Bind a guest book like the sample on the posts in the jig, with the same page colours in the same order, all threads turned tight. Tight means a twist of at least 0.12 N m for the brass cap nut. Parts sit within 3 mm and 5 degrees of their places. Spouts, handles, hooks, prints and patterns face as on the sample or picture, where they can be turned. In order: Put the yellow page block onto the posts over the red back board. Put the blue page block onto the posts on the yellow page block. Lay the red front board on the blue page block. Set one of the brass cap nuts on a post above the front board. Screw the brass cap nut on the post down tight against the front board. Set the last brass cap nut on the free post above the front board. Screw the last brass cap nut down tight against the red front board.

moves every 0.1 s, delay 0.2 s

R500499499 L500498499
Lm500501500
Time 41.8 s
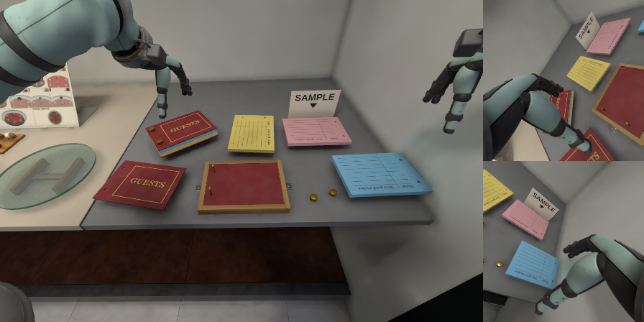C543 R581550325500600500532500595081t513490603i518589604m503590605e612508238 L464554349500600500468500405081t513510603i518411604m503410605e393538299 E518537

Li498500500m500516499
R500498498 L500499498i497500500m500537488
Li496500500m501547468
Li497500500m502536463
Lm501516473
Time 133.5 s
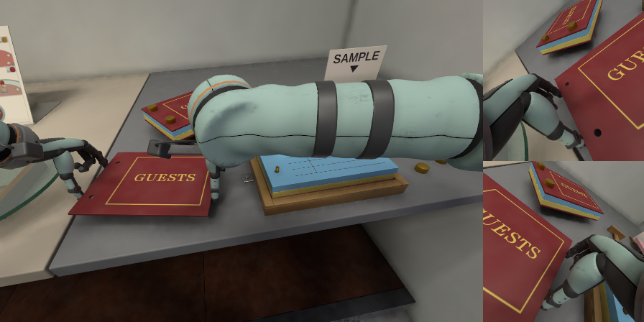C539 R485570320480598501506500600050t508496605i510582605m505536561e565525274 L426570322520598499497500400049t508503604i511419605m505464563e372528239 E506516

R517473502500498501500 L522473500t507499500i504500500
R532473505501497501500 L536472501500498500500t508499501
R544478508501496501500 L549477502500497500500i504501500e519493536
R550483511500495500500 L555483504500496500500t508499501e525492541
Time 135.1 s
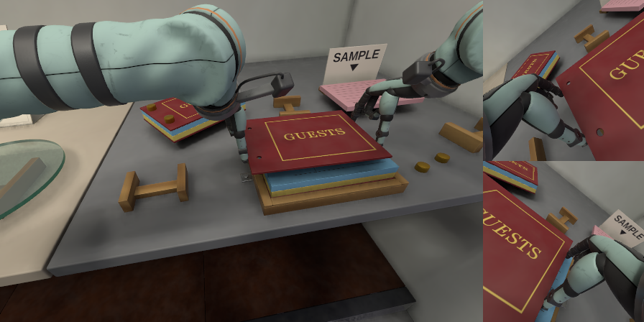C539 R559557337479598497487501599050t507497605i509582605m505536561e608533254 L499557328520598502516499401049t511503605i513420606m505463563e420516281 E506516

hold
hold
hold
R496499499499499500500 L500500498
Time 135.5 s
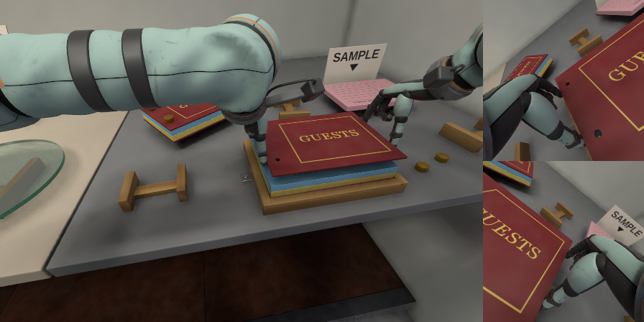C539 R564559338480598497486500599050t508497605i510582605m505536561e611535252 L506559329520598504518500402049t508503604i511420605m505463561e428516283 E506516

R495500499499498500500 L500501498499499499500
L499500498
R496499499500499500500 L500500498
R496501498 L501502499
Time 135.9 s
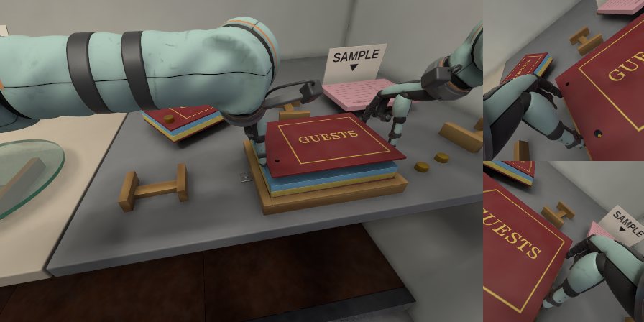C539 R564560338480598496485501599050t508497605i510582605m505536561e610535253 L505559328521598503519499402049t508503604i511420605m505463561e428517283 E506516

R496504498 L501505499
R497505498 L501506499
R497505498 L501505499
hold
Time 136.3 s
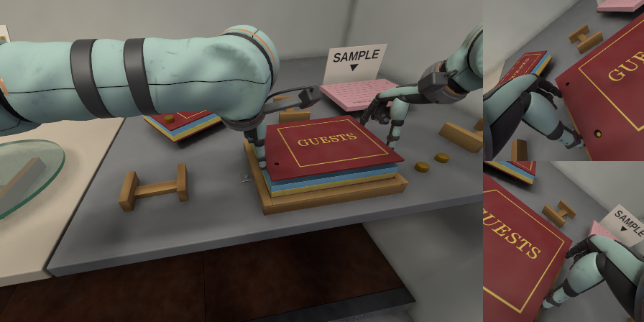C539 R564561338480598496485501599050t508497605i510582605m505536561e610535253 L505562328521598503519499402048t508503604i511420605m505463561e428517283 E506516

R496499498
L500498499
hold
Li502501500
R498499499i503499501 L500500499t505500501i502500501
R499501499t505499500i503501501m500500501 L499501498t505502500i502497500m500500501
